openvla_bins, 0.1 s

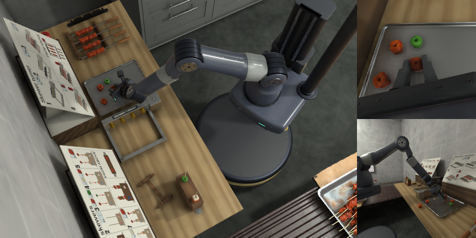R -298 -142 1791, -57 -17 81, 65 -70 31, 24. Base. Camera 1621, 2 -39 -92

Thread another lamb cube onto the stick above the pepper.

128 127 127 128 128 128 40 128 128 128
